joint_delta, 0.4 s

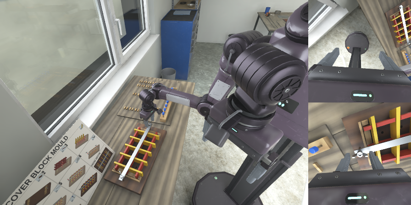R joints 4 8 66 81 -70 -90 -109, 295 -541 95, 0 0 -100, 92 40 0, 52. L joints 159 4 -126 110 -34 55 -158, 376 -24 520, 0 0 -100, 0 -100 0, 110. Torso joints 896. Base. Camera 602 56 854, -38 -64 -66, -84 55 -5

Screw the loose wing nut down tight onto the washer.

R494502492501507504506450 L500500501501500500501500 B500500500
